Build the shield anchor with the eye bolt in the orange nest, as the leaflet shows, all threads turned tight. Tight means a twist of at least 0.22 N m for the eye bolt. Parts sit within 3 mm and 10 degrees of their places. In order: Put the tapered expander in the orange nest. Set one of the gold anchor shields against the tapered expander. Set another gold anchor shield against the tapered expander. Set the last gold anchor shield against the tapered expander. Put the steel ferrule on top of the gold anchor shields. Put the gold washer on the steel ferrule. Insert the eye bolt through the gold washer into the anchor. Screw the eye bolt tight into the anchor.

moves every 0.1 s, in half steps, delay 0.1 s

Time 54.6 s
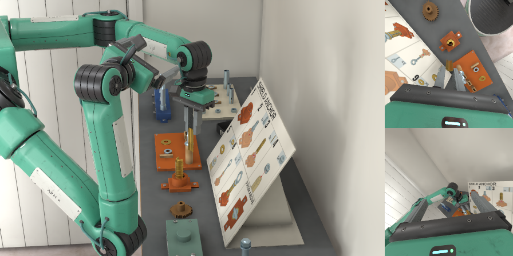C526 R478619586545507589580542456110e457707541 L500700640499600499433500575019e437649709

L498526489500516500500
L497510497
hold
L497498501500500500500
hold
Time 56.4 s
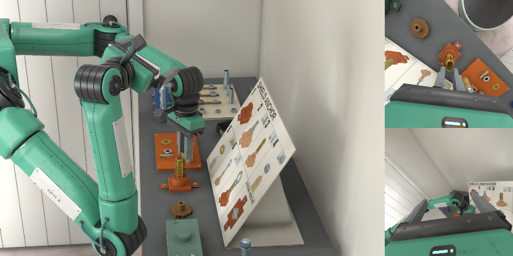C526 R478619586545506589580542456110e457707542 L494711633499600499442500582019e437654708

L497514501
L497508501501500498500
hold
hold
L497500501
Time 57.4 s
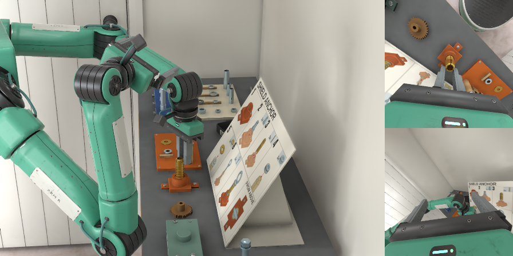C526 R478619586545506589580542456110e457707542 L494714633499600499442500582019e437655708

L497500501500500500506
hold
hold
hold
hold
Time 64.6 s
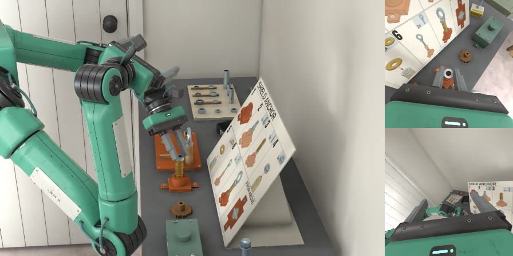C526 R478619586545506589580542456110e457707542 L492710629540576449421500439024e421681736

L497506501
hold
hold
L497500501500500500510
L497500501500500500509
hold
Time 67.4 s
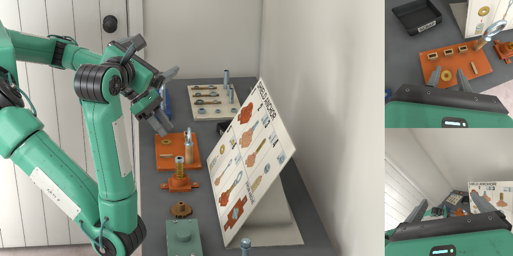C526 R478619586545507589580542456110e457707542 L481722689561576477465500406040e384687771

L497502501
hold
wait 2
L498504499
L498512499
L497522501
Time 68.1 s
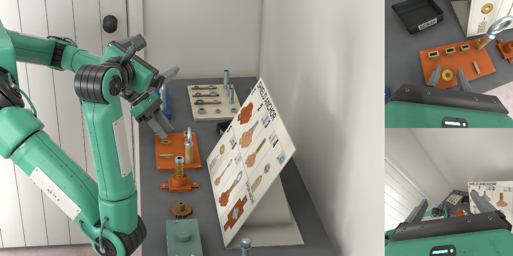C526 R478619586545507589580542456110e457707542 L481724690561576477465500406040e384688771

L496524500e497506497
L496520500e499502497
L497512501
hold
hold
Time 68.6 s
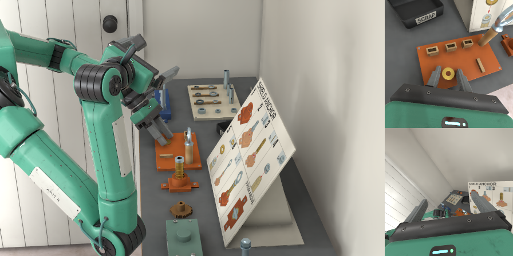C526 R478619586545507589580542456110e457707542 L480729690561576477465500406040e383689770

L498502499500500500494
hold
L500502500500500500494
hold
L499502502500500500494
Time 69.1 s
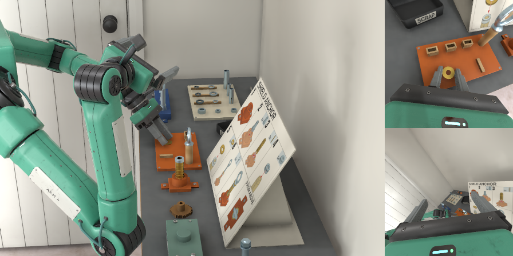C526 R478619586545506589580542456110e457707542 L480729690561576477465500406030e383689770

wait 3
L497494501
L498484499
L501468492
L499458480
L500454455
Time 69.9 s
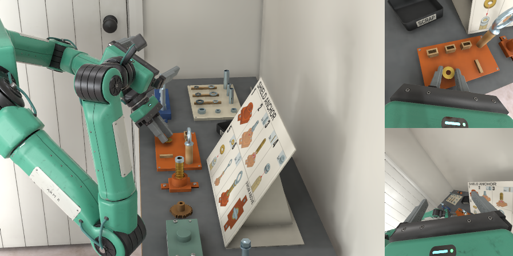C526 R478619586545507589580542456110e457707542 L481725688561576477465500406030e385688770

L503454430
L506458410e570498450
L507462398500502500500e577500439
L504464393e577500431
L504464393e575498426
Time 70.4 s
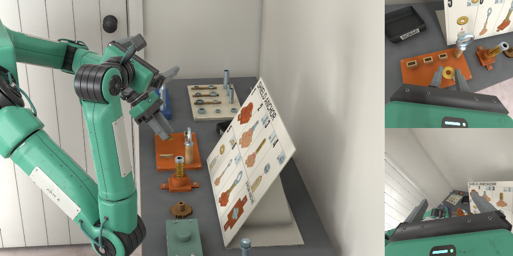C526 R478619586545507589580542456110e457707542 L482714666560576477464500407030e403688756

L506462393
L505464397498502499500
L504472410
L501482423
L500494449
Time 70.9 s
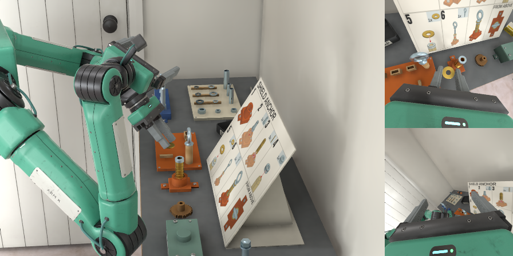C526 R478619586545506589580542456110e457707542 L484706638560576476463500407030e419686735

L499502474
L499502491
hold
hold
hold
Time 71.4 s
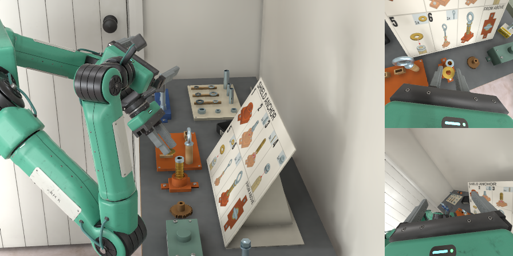C526 R478619586545506589580542456110e457707542 L484706633561576476463500407030e421687732

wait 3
L503500499
L510500495
L521502491
L526504487
L523506490
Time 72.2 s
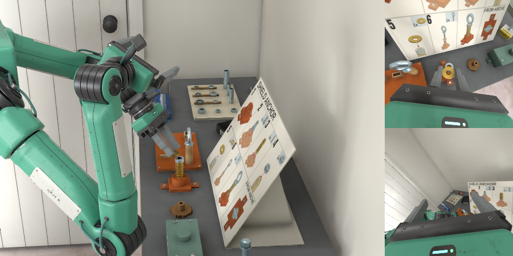C526 R478619586545506589580542456110e457707542 L489707631560576476463500407030e422686729

L513508494501500498500
L505508498
L500504500
hold
L497500501
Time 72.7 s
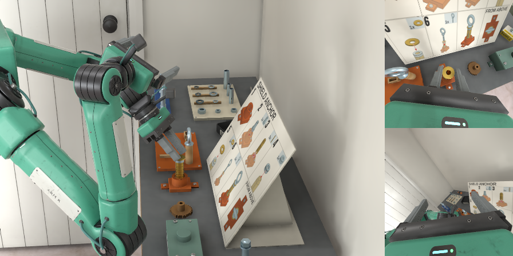C526 R478619586545506589580542456110e457707542 L491709630561576476463500407030e423687727

hold
hold
L497500501500500500510
L497500501500500500509
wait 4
L497484501
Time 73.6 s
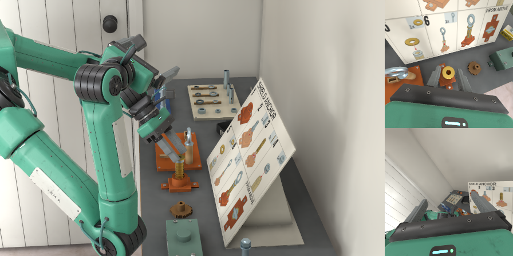C526 R478619586545506589580542456110e457707542 L491709630561576476463500407039e423687728

L497470501501502503500
L498454510503514508500
L502446524509528516500
L505454544519550529500
L506468562529572537500
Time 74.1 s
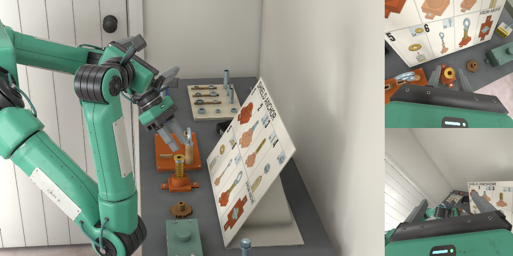C526 R478619586545506589580542456110e457707542 L492699633549582472449501414039e426675731

L510480576539586538500
L509494583545590534494
L509504578546584526500e523446468
L511510568541570516494e519462467
L508514548531548508495e510474478
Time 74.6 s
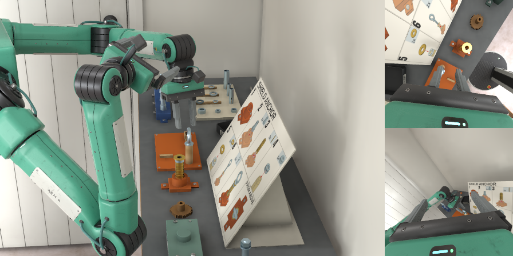C526 R478619586545506589580542456110e457707542 L495697654504599489403500474030e431658728

L503514527518526503500e508484486
L499510513506512500500e502500494
Le501504496
hold
hold
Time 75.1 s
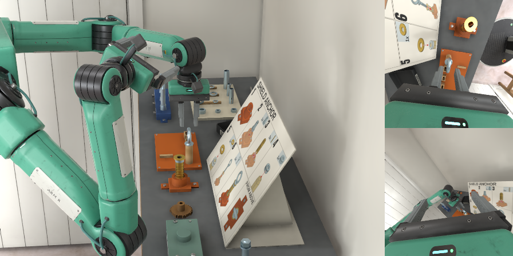C526 R478619586545507589580542456110e457707542 L497700659500600500400500492028e432656727

hold
hold
L497506501
L497516501500498500500
L497530501
L499538502
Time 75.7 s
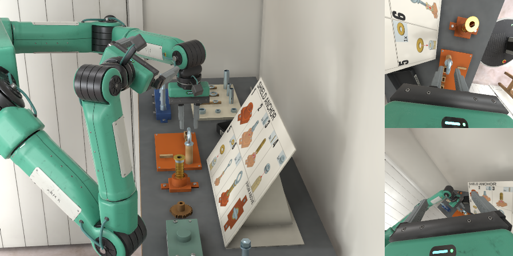C526 R478619586545506589580542456110e457707542 L497704659500600500400500491028e432658727

L499538502
L497532501501498498500
L497524501
L497512501500500500500
L497504501
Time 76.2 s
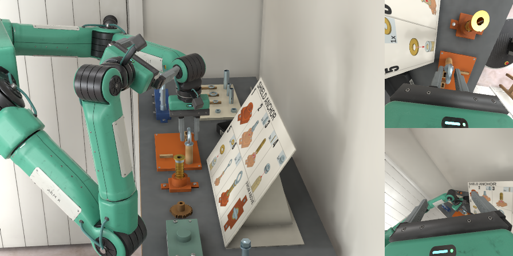C526 R478619586545506589580542456110e457707542 L497712659500600500400500491028e431662726

hold
L497498501500500500472
hold
hold
hold
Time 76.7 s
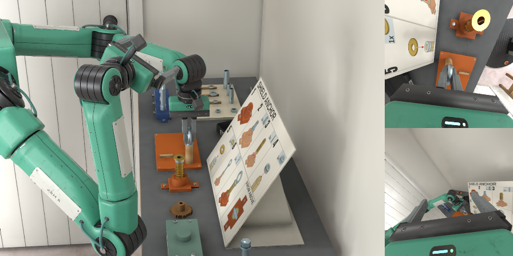C526 R478619586545506589580542456110e457707542 L497712659500600500400500491010e431662726

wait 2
L497484501
L497468501
L497442501
L496422500
L496410499
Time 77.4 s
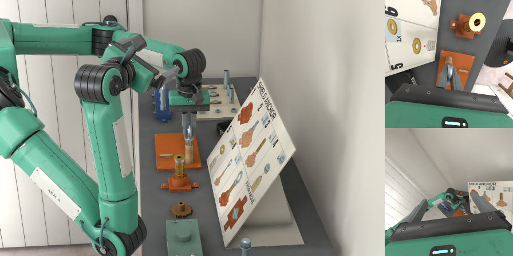C526 R478619586545506589580542456110e457707542 L497703659500600500400500491010e432656727

L495408496500496500500
L489418479500486500500
L480436458500474500500e512458473
L469464435500460500500e511460466
L462490419500450500500
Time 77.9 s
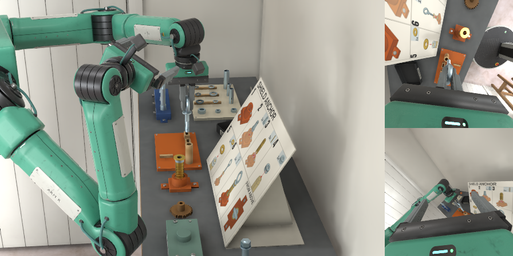C526 R478619586545506589580542456110e457707542 L494683653500600500403500476010e434644722

L463514422500452500500
L471528436500460500500
L481528461498474499500
L487520482498486499500
L493508495
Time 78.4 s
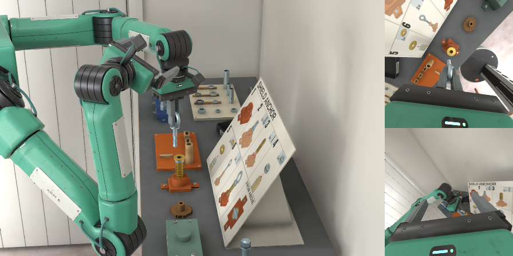C526 R478619586545506589580542456110e457707542 L487688636500600500417500444010e436647714

L496500499500498500500
hold
hold
hold
hold
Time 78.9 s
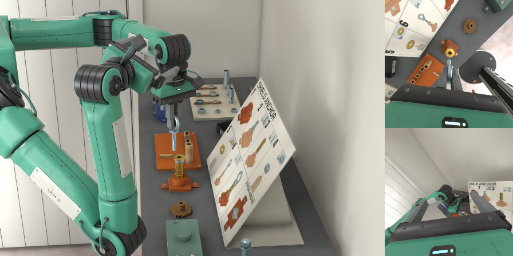C526 R478619586545507589580542456110e457707542 L487689636500600500418500443010e436647713

hold
L501498496
L506500489
L512502481
L515506478
L511510483
L503512493
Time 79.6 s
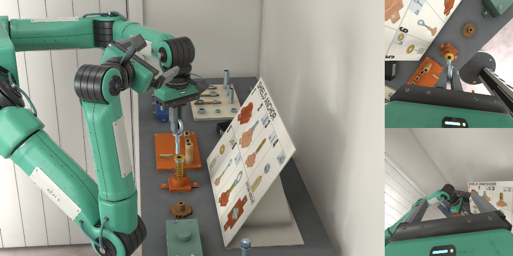C526 R478619586545506589580542456110e457707542 L490691631500600500418500443010e437647708

L499510497
L498508499
hold
hold
hold
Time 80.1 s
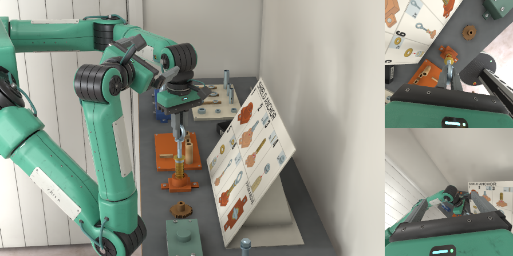C526 R478619586545506589580542456110e457707542 L491693630500600500418500443010e437648707

hold
L497506503
L497518503
L497530501
L497538501
L496538500
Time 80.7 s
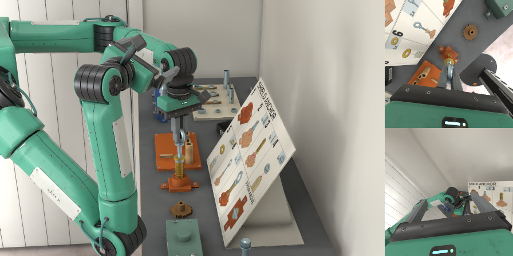C526 R478619586545507589580542456110e457707542 L491699630500600500418500443010e437652707

L497528501
L497518501
L497510501
hold
L497502501
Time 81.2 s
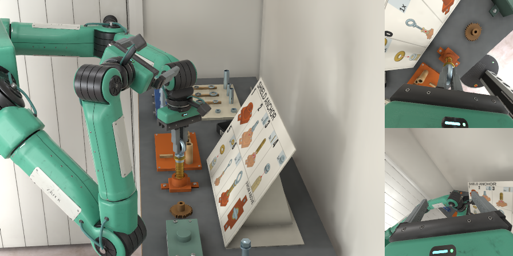C526 R478619586545506589580542456110e457707542 L491705631500600500418500443010e437654707

hold
hold
L497502501500520500500
L497502501500546500500
L497502501500576500500
L497502501500600500500
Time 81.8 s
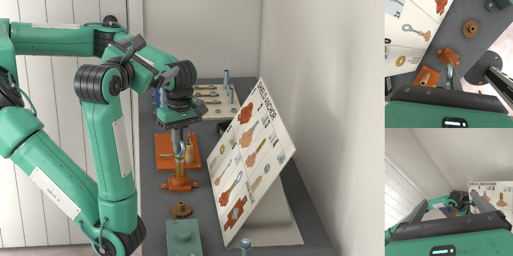C526 R478619586545506589580542456110e457707542 L491705631500600500407500464010e437653707

L497502501500612500500
L497502501499616497500
L497502501499620497500e499504502
L497502501500618500500
L497502501500618500500
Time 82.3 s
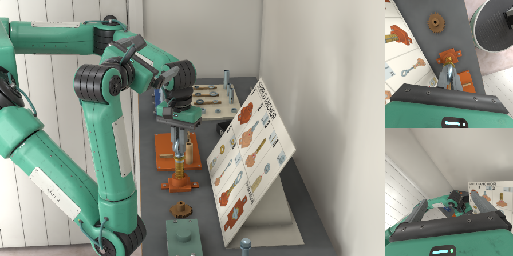C526 R478619586545506589580542456110e457707542 L490705631500600500423500564010e437652708

L497502501500618500500
L497502501500620500500
L497502501500620500500
L498502499498618499500
L498502499498610499500
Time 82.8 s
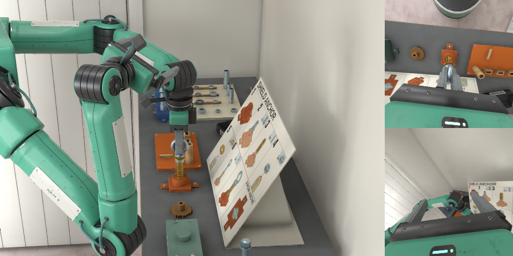C526 R478619586545506589580542456110e457707542 L490705631500600501522499598010e437650708

L498502499499588497500
L498502499499560497500
L498502499498532499500
hold
hold
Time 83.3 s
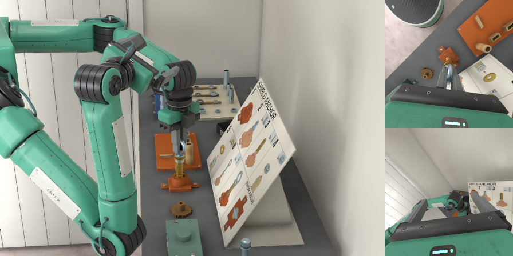C526 R478619586545506589580542456110e457707542 L490705631500600500572500569010e437650708

L498502499500500500540
L498502499498500499540
L498502499498500499540
hold
hold
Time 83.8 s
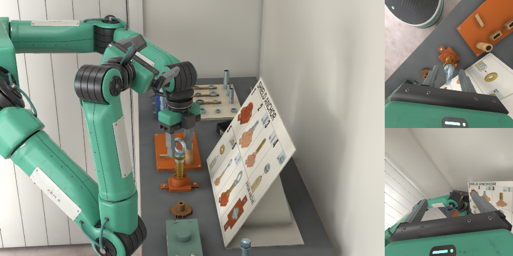C526 R478619586545506589580542456110e457707542 L491706630500600500572500569060e437650708

hold
L497496501500498500500
L497498501500482500500
L497498501500460500500
L497498501500430500500
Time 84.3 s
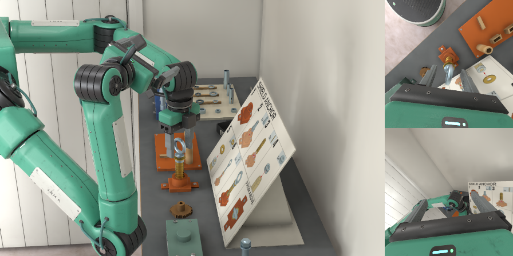C526 R478619586545506589580542456110e457707542 L491706631500600500561500579060e437650708

L497496501500404500500e498514499
L497498501500392500500
L497500501500388500500
L497498501500386500500
L496496500500388500500
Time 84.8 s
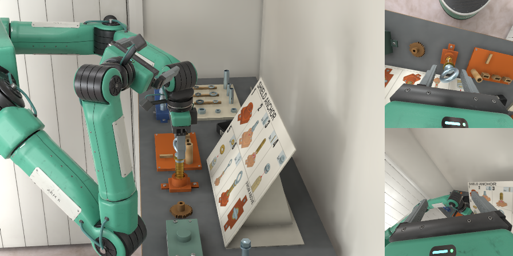C526 R478619586545506589580542456110e457707542 L491706631500600500467500595060e437652708

L497498501500388500500
L497498501500388500500
L497498501500388500500
L497498501500388500500
L497498501500388500500
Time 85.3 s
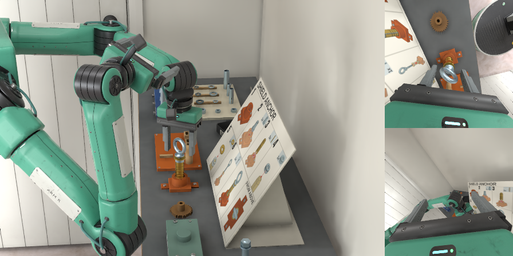C526 R478619586545506589580542456110e457707542 L491706631500600500402500517060e437653708

L497498501500386500500
L497498501500388500500e499512497
L497498501500386500500
L497498501500388500500
L497496501500388500500
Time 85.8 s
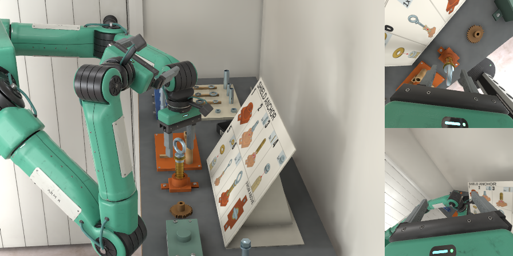C526 R478619586545506589580542456110e457707542 L491705631500600500438500422060e437655707

L496496500500388500500e500514494
L497498501500388500500
L497500501500388500500
L497498501500386500500
L497498501500386500500
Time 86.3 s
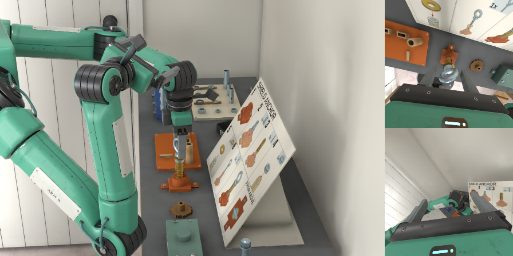C526 R478619586545506589580542456110e457707542 L491705630500600500538500408060e437658707

L497498501500388500500
L497498501500388500500
L497496501500388500500e499518491
L497498501500388500500
L497498501500394500500
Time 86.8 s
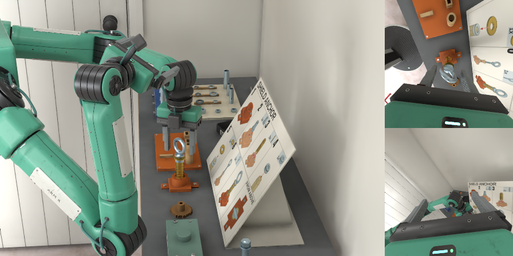C526 R478619586545506589580542456110e457707542 L490705630501600500599499489060e436662707

L497498501500418500500
L497498501500446500460
L497498501500472500460
L497498501500492500460
L497498501500500500465
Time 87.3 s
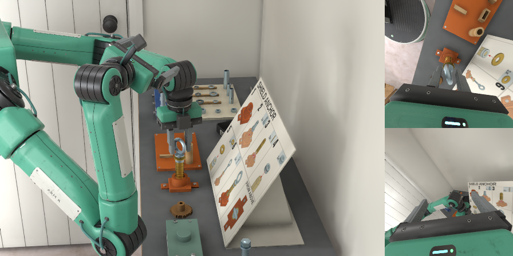C526 R478619586545506589580542456110e457707542 L491705630501600500594499533017e436663706

hold
hold
hold
hold
L497498501500518500500
L497498501500542500500
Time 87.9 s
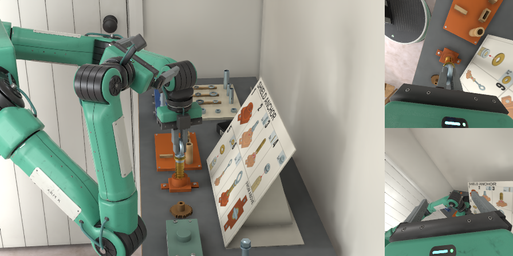C526 R478619586545506589580542456110e457707542 L490705630500600500595500531010e436663706

L497498501501572498500
L497498501501596498500
L497498501501608498500
L499498502501612498500
L499498502501612498500
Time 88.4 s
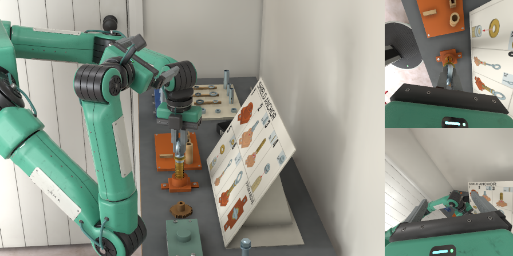C526 R478619586545506589580542456110e457707542 L490705630500600500588500453010e437659707

L499498502501612498500
L499498502499614497500e499498502
L497498501499614497500
L497500501499614497500
L498500499501612498500
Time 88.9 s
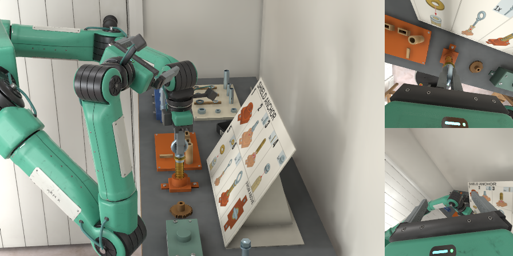C526 R478619586545507589580542456110e457707542 L490705631500600500501500400010e437657707

L498500499501612498500
L498500499499612497500
L499500502498612499500
L500500500498614499500
L498500499498614499500
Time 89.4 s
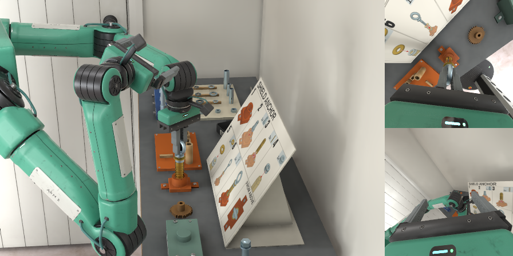C526 R478619586545506589580542456110e457707542 L490705631500600501414500450010e437654707

L498500499499614497500
L498500499498614499500
L498500499498614499500e501502498
L498500499498614499500
L496500499498612499500
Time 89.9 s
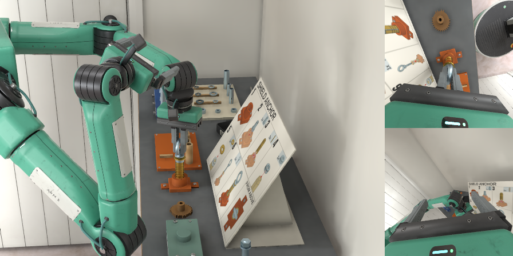C526 R478619586545506589580542456110e457707541 L491706631500600501415500552010e437652707

L496500500498612499500
L496500500498612499500
L498500499500614500500
L498500499500612500500
L497500501500610500500
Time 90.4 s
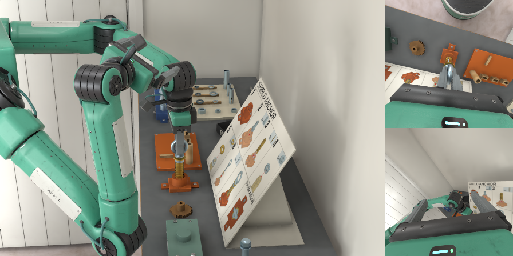C526 R478619586545506589580542456110e457707541 L491706631501600501505499600010e437650708

L497500501500604500500
L497500501500584500500
L497500501500556500500
L497500501500528500500
hold
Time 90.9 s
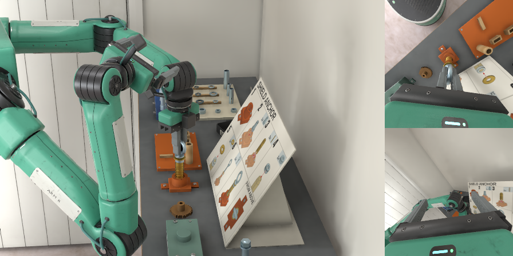C526 R478619586545506589580542456110e457707541 L491706631501600500572499570010e437650708

hold
L497500501500500500540
L497500501500500500540
L497500501500498500540
L497498501500498500525
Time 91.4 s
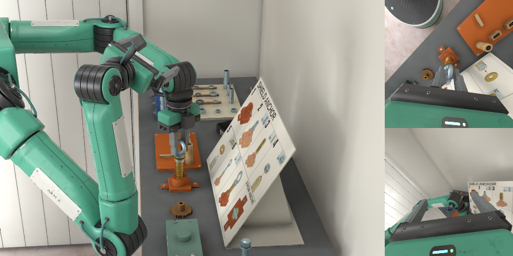C526 R478619586545506589580542456110e457707541 L490706630501600500573499568046e437650708

hold
hold
L497498501500496500500
L497498501500480500500
L497498501500460500500
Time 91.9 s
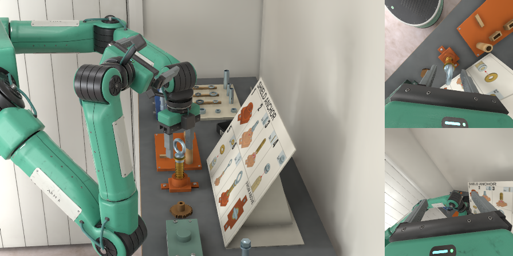C526 R478619586545506589580542456110e458707541 L490706631500600500570500571060e437650708

L497498501500430500500e499512497
L497496501500406500500
L497498501500392500500
L497498501500388500500
L497498501498388499500
